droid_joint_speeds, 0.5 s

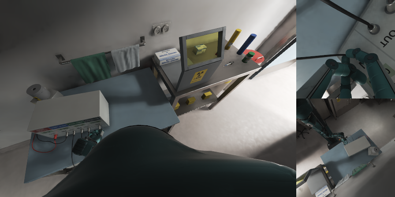R joints -60 2 101 -7 -100 58, 355 267 56, 74 -1 -67, 67 1 74, 15, tips 0 30 106, 8 5 153, -8 4 153. Torso joints 743. Base. Camera 90 -15 823, 51 -11 -86, -22 -98 0

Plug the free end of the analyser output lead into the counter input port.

[-0.01, 0.00, 0.03, 0.00, -0.03, 0.00, 0.92, 0.000, 0.000, 0.000, 0.000, 0.000, 0.000, 0.000, 0.000, 0.000, 0.000, 0.000, 0.000, -0.002]
